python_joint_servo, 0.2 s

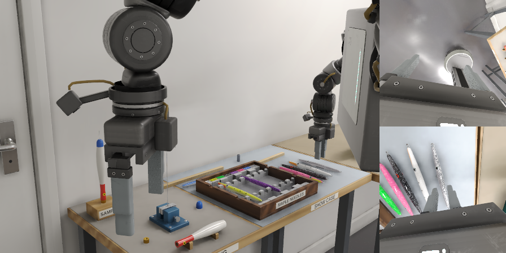R joints 76 108 -124 91 -43 3 -71, 114 -717 50, 0 0 -100, -59 -81 0, 23. L joints -31 136 22 120 -54 24 149, 436 410 337, 0 0 -100, 0 -100 0, 110. Torso joints 796. Camera 265 880 571, 21 -94 -26, -98 -22 0
right.servo_j([1.327, 1.882, -2.163, 1.590, -0.749, 0.056, -1.235])
right.gripper.move(0.023)
left.servo_j([-0.539, 2.381, 0.381, 2.087, -0.949, 0.426, 2.603])
left.gripper.move(0.110)
torso.move(0.796)

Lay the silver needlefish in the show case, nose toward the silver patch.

right.servo_j([1.340, 1.836, -2.254, 1.555, -0.668, 0.069, -1.214])
